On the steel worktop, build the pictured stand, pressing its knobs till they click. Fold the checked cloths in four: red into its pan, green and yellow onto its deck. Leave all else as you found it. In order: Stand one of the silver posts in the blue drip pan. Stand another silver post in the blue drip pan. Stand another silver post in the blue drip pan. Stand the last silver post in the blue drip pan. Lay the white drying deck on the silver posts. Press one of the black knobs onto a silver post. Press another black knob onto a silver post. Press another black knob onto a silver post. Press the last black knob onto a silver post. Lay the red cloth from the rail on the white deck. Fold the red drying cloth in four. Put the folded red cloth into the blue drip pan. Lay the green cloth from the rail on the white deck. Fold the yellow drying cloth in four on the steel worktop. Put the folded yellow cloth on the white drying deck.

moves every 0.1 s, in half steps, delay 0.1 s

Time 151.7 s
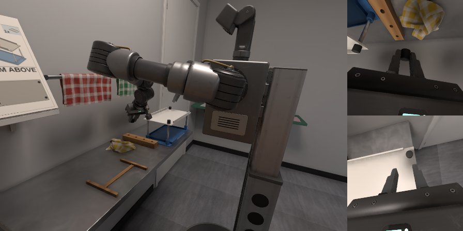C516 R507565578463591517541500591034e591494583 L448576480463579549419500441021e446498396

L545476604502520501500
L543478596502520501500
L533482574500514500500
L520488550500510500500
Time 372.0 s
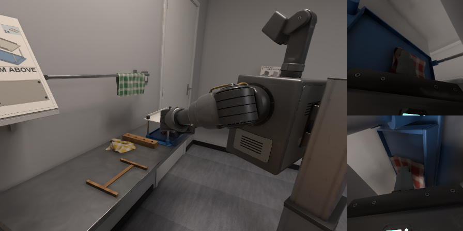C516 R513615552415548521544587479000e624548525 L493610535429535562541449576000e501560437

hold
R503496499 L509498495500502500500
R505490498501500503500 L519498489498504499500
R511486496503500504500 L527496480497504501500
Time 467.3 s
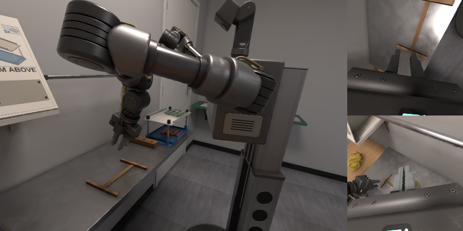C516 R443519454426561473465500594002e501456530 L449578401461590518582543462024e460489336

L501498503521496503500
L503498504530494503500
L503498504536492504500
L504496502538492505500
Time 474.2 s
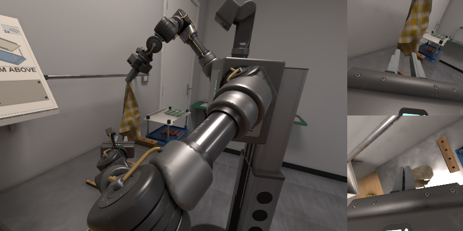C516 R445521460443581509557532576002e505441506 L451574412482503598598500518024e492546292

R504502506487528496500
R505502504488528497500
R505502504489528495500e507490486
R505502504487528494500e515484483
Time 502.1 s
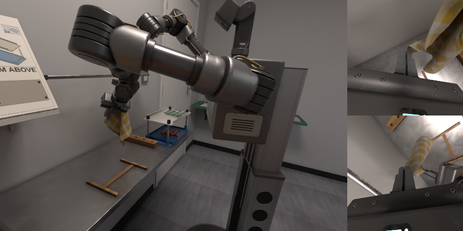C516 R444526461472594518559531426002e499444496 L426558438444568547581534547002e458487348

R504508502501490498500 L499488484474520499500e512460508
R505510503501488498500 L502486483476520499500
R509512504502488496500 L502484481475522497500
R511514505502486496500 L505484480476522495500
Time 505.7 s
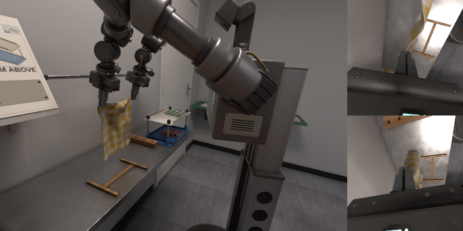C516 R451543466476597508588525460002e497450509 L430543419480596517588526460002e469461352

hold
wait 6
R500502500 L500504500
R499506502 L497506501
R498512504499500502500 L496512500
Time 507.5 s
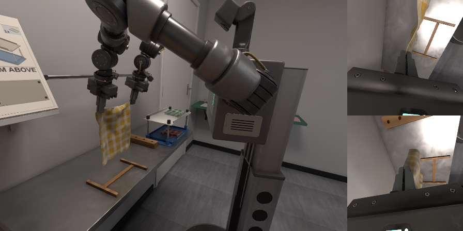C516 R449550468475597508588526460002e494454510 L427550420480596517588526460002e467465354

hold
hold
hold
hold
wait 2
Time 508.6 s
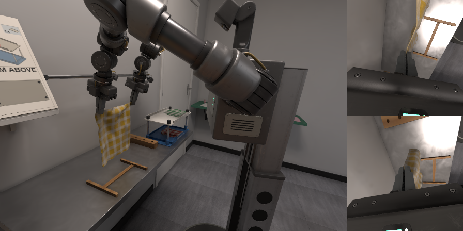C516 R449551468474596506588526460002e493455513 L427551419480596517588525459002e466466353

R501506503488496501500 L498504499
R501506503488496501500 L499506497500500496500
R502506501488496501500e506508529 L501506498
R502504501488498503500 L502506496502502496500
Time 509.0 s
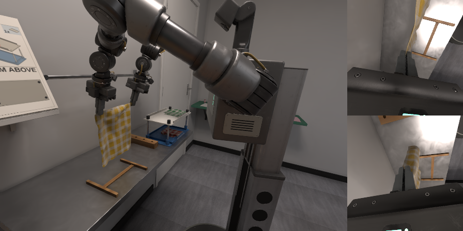C516 R449552469474596498589523460002e494458519 L426552419482597517588523459002e466467353

R502504501490498502500 L501504498502502496500
R501504503493498501500 L501504498
R499502502496498500500
hold
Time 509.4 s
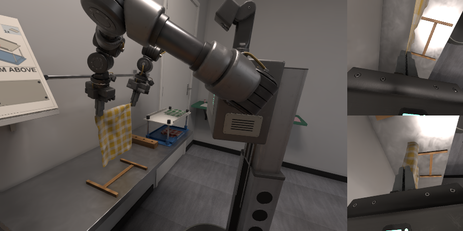C516 R449553469473596491589522460002e495459524 L427553419485597518589522459002e465468353

hold
hold
hold
hold
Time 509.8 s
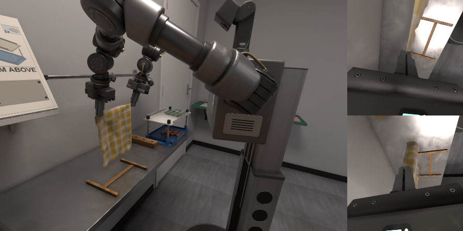C516 R449553469473596490589521460002e495460525 L427553419485597518589522459002e465468353

hold
hold
hold
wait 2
R502500501498504499500
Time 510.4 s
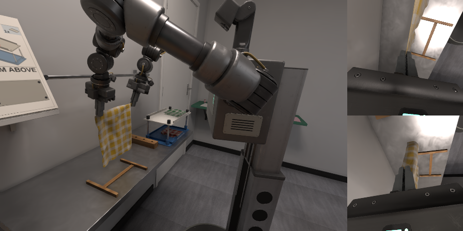C516 R449553469473596490589521460002e495460525 L427553419485597518589522459002e465468353

R502502501498508499500
R500502500496514498500 L500502500
R501502498496520498500 L500502500499500497500
R501502498495524496500 L499504497
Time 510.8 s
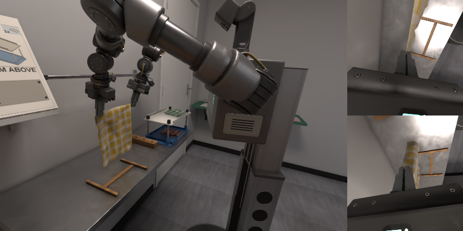C516 R449553469473596490587520455002e495460525 L427553419485597518589522459002e465468353

R501502498495526496500
R500502500495526496500 L501504498
R500502500496528498500
R500504500496528498500 L502502501500498500500
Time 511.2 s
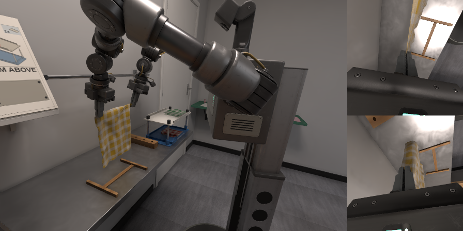C516 R449554469474596492578516440002e494461524 L426554418486597518589520459002e465469353

R500504500495528496500e497498492 L500502500
R502504501495528496500 L500504500
R502502501495526496500
R501502498495526497500 L500502500
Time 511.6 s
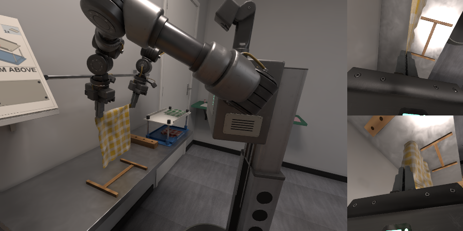C516 R449554469474596494566513426002e493461522 L426554419486597518589520460002e465469353

R500502500496524498500 L500502500
R500502500496518498500
R500500500499514497500
R502500501
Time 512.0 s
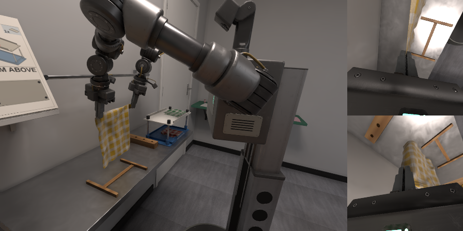C516 R449555469475597495554510416002e493462522 L426555419486597518589521460002e464469353

R502500501500502500500
hold
hold
hold
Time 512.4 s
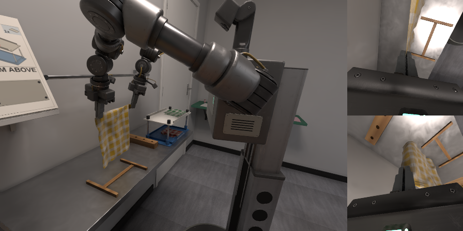C516 R449555469475597496551509415002e492462522 L426555419486597518589521460002e464469353

hold
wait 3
R497500501502498501500 L497500501
R494500504504496502500 L495502502501500503500
R490500506506492505500 L490502506504500506500
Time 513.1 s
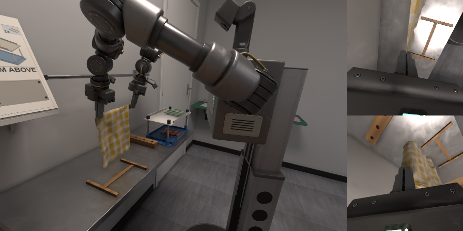C516 R449555469475597496552509415002e492462521 L426555419486597518589521460002e464469353

R487502509510490507500 L485502508505500509500
R483502512513486511500 L482500509504500511500
R481502513513486511500 L481502511504500511500
R481500511513484511500 L481502511506500512500
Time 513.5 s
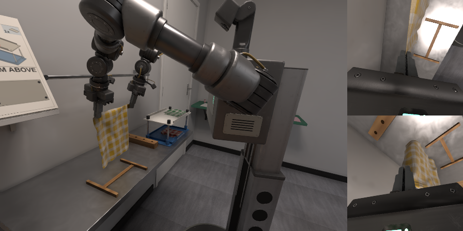C516 R447555470471596500557517419002e492461520 L423555420481596520588526460002e464470353

R481500511513484511500 L481502511506500512500
R480500510513484511500e500492487 L481500511506500512500
R481500511513486511500 L481500511506500512500
R481500511514486509500 L481500511506500512500
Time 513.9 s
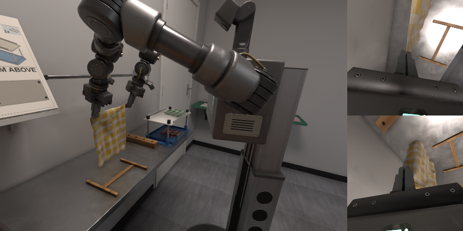C516 R443556473464593504564527428002e491461518 L420556422474594523586534461002e463472353

R481500513514484509500 L481500511506500512500
R479500512513484511500 L479502512504500511500
R479502512513484511500 L479502512506500512500
R479502512513486511500 L479502512506502512500
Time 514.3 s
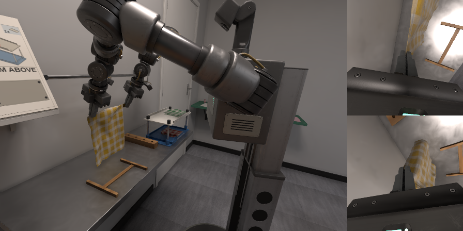C516 R439556475458590508569538438002e491460516 L416556425467590527583541463002e463473352

R476504513513486511500 L477502511505500513500e497506501
R472504511514486511500e490514497 L472504511505500513500e497508505
R472506513514486511500e487524505 L471506515507500512500e495512506
R469506514515486510500e487524505 L471508515507500512500
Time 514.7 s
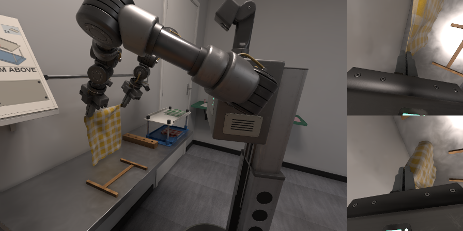C516 R434556477451586512571548448002e490462515 L411556427459586530579549464002e462475353

R468506516515486510500e489516499 L469508514505500513500
R472506513513488511500 L472506513505500513500
R474504512513488511500 L472504511506500512500
R480504508510490507500 L480504510505500509500
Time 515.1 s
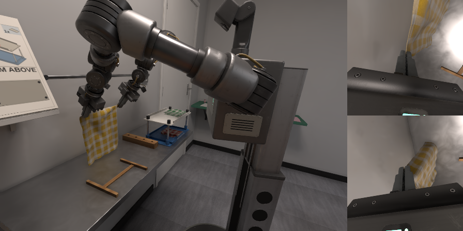C516 R428558480444582515572557460002e487466515 L405558430453582533575557466002e461478354

R486504506506494505500 L486504506504500506500
R492502503503498504500
hold
L500498500
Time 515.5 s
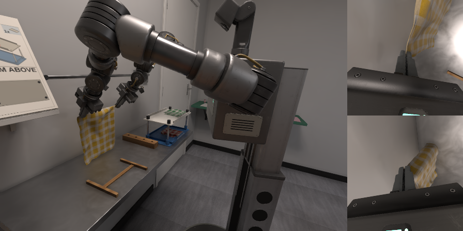C516 R425559482440578516571561466002e487467515 L402559431449579535572561467002e460480354

hold
hold
hold
hold
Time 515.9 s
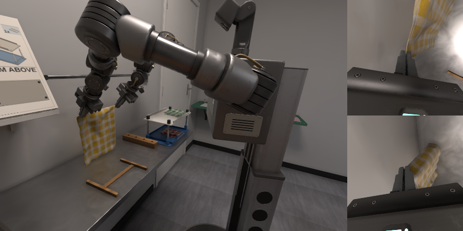C516 R425558482440578516571562466002e487467515 L402559431449579535572561467002e460480354

hold
hold
hold
hold
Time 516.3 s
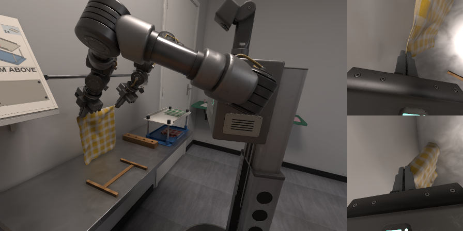C516 R425558482440578516571562466002e487467515 L402559431449579535572561467002e460480354

hold
R499500502
R499500502502500501500e497510505 L497498501501500503500
R496502503503500504500e493518505 L495496502502500505500
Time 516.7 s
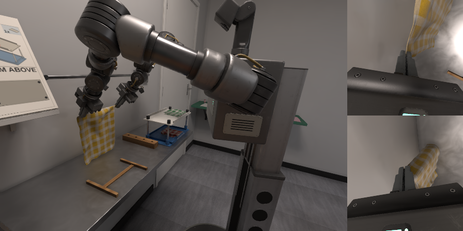C516 R425558482440578516571562466002e487467515 L402559431449579535572561467002e460480354

R494504504505500504500e490520502 L494496504504500506500
R490504502505500507500 L492496503504502506500
R490504502505500507500 L492496503504502506500
R492504503505500507500 L492496503504502506500
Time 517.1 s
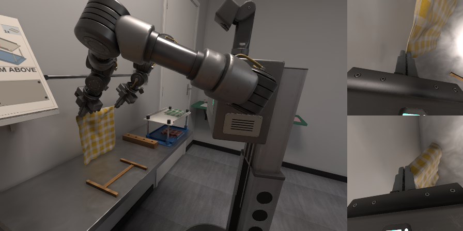C516 R423559482438576518570564468002e485470515 L400558432446576537570564468002e460481354

R492502503505502507500 L493496505505500509500
R494504504505502507500 L493496505505500509500
R494504504505500507500 L494498504504500506500
R494504504 L495498502503502504500
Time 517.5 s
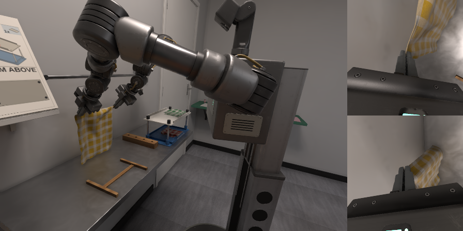C516 R422560483435573521566569470002e484471513 L399557433443572539566569470002e459482352

R495502502503500504500 L496498503503502504500
L497498501
hold
hold
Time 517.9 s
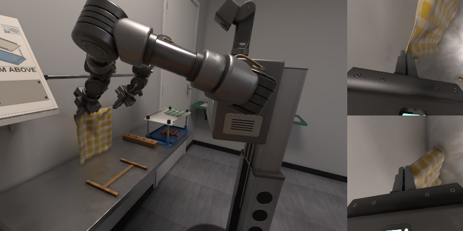C516 R421560483433571523565571471002e483472512 L398557433442570540564571470002e459483352

hold
hold
hold
hold
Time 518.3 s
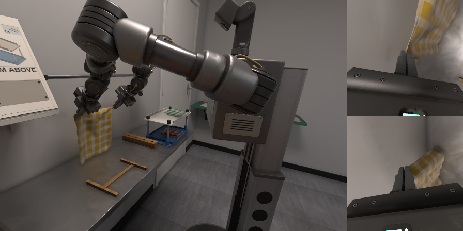C516 R421560483433570523565571471002e483472512 L398557433441570541564571470002e459483352

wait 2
R502502501 L502502501
R503506499499500497500 L503506499498498499500
R505512498497502496500 L504512500497498496500
R505516498496502494500 L505516498498498495500
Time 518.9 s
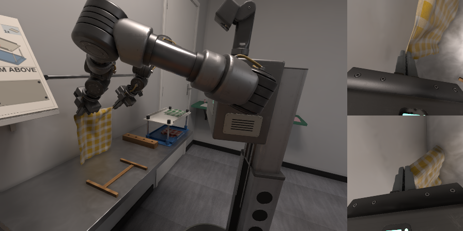C516 R421561483433571523565570471002e483472512 L398557433441570540564570470002e459483352

R508518497496500494500 L509518495497500492500
R512518494497500492500 L512518494497500492500
R515516492497500492500 L514516494495500491500
R518516491495500491500 L519516493495500491500
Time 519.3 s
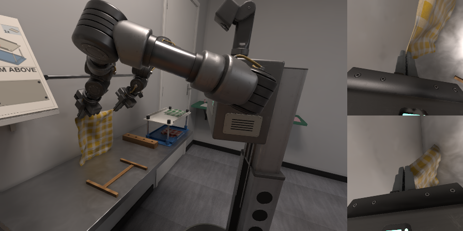C516 R422564483436574521568567469002e482474513 L399561432445574538568567469002e459484352

R518516491495500491500 L517514493495500491500
R517516493495500491500 L519516493495500491500
R517516493495500491500 L517516493495500491500
R517516493495500491500 L517518493495500491500
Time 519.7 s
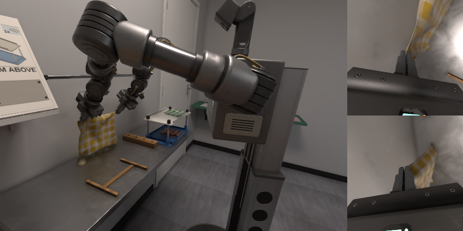C516 R426567481441578519571562467002e482476513 L403564431449578536572562468002e459484353

R517516493497500492500 L517516493497500492500
R517516493497500492500 L517516493497500492500e500498504
R517516493495500491500 L517516493495500491500
R517516493495500491500 L517516493495500491500
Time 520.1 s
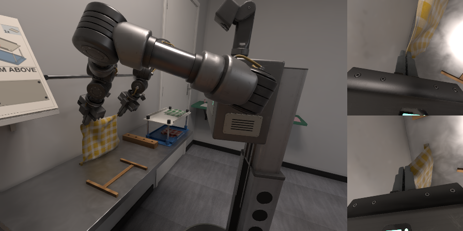C516 R429571480446582517575557466002e482477514 L406567430453582534575557466002e459485353

R516516494496500489500 L516516494495500491500
R516516494495500491500 L517516493497500492500
R514516494497500492500 L515516492497500492500
R515516492497500492500 L515514492497500492500
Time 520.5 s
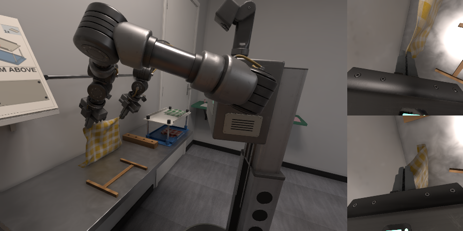C516 R432574478451586515578551464002e481479515 L409570428458585532578551464002e459485354

R511510492496500494500 L511510496496500494500
R506506496497500496500e500500500 L508506497498500495500
R504504500e501496498
hold
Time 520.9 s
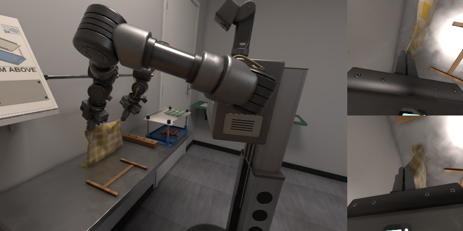C516 R434576477454588513580547463002e481480515 L412573427462588530580547464002e458485354

L500500500
hold
hold
hold
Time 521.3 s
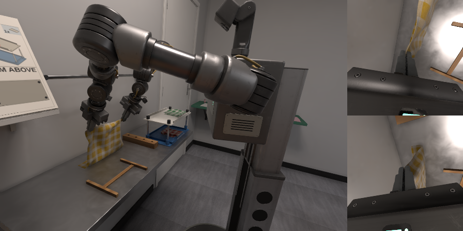C516 R434576477454588513580547463002e481479515 L412573427463588530581547464002e458486354

hold
R503502499499500497500 L504502497498500499500
R506506496 L506506496499500497500
R512512494498500495500 L512512494498500495500
R517518493497500492500 L514516494497500492500
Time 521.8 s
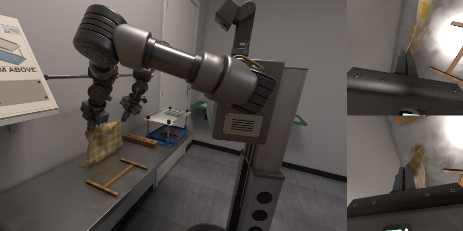C516 R435577477455589513581546463002e481480515 L412573427463588530581546463002e458486354

R520520492495500491500 L518520491495500491500
R520522490495500491500 L518522491495500491500
R520522490495500491500 L520522492495500491500
R520522490496500489500 L520522492495500491500
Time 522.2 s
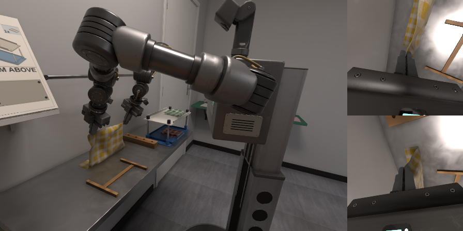C516 R438581475460591511583541462002e480482515 L415577425468591528583541462002e458487354

R520522490496500489500 L520522490495500491500
R520522490495500491500 L519522489496500489500
R522522491495498491500 L519520489496500489500
R522522491495498491500 L518520491495500491500
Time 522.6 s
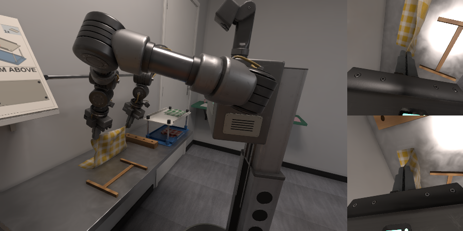C516 R442585473466594508585534461002e479485515 L419582423474593525585535461002e457489354

R520524490496500489500 L518522491495500491500e498504508
R518524491496500489500 L517524493495500491500
R512526493494500488500 L512526493496500489500
R510526494494500490500 L509526495494500488500
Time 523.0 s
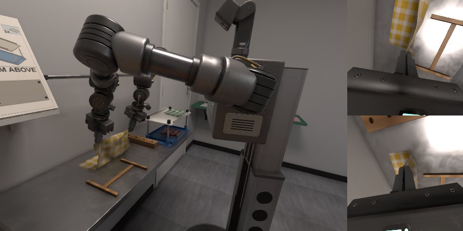C516 R446590471472596506588527460002e478488516 L422586422480595522587528460002e457490355

R502524496495500491500 L502524496495500491500
R498520499496500494500 L495520502496500494500
R489516504 L487518505497500496500
R485514508499500497500e499508502 L480516508496500498500
